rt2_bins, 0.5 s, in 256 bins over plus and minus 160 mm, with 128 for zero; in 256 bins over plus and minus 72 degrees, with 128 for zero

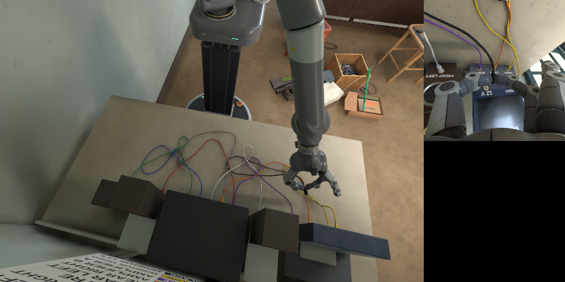R 648 461 135, 48 31 -82, -26 94 20, 4, tips 0 -17 159, 30 104 173, 0 10 161, -30 95 176. Base. Camera 876 158 863, -42 -10 -90, -22 98 0

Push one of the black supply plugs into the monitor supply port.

0 159 136 116 130 127 104 255 128 128 128 128 128 128 128 128 128 128 128 128 128 128 128
